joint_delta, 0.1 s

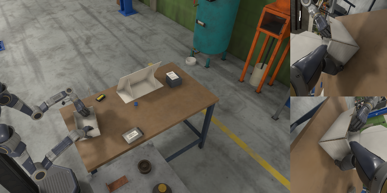R joints 38 15 -52 92 35 -61 -76, 510 -91 819, 48 -11 -87, 21 98 -1, 4, tips 16 38 123, 20 57 124, 4 57 124, -12 58 121, -27 59 108. L joints 15 29 -4 64 55 -87 -121, 552 147 821, 45 -23 -86, 20 97 -15, 17, tips 15 -30 125, 21 -62 126, 4 -62 125, -13 -63 122, -27 -65 109. Torso joints 604. Base. Camera 419 -1184 2186, 34 64 -69, 86 -50 -4

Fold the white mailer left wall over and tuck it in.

R499503501494501505501496t503521491i500495498m501489495r500494497l500500500 L505503506455514512451498t500499500i500500500m500500500r500500500l500500500 T499 B500500500
